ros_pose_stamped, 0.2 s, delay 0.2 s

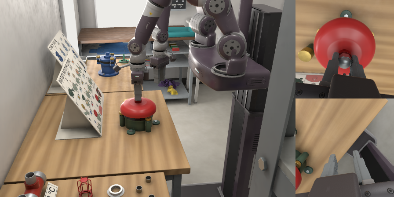R 286 -126 993, 0 0 -100, -69 -73 0, 34. L 407 76 1003, 0 0 -100, 12 99 0, 26. Base. Camera 487 1242 1545, -9 -90 -43, -99 11 -1
right_pose: {position: {x: 0.2856, y: -0.1256, z: 0.9927}, orientation: {x: 0.929, y: -0.370, z: 0.002, w: 0.001}}
right_gripper: {position: 0.0344}
left_pose: {position: {x: 0.4075, y: 0.0763, z: 1.0025}, orientation: {x: -0.061, y: -0.998, z: -0.002, w: 0.000}}
left_gripper: {position: 0.0261}
base: {forward: 0.0000, left: 0.0000, turn_left: 0.000}

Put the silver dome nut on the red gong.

right_pose: {position: {x: 0.2855, y: -0.1254, z: 0.9927}, orientation: {x: 0.929, y: -0.370, z: 0.002, w: 0.001}}
left_pose: {position: {x: 0.4077, y: 0.0769, z: 1.0018}, orientation: {x: -0.068, y: -0.998, z: -0.002, w: -0.004}}
left_gripper: {position: 0.0371}
base: {forward: 0.0002, left: 0.0001, turn_left: 0.000}
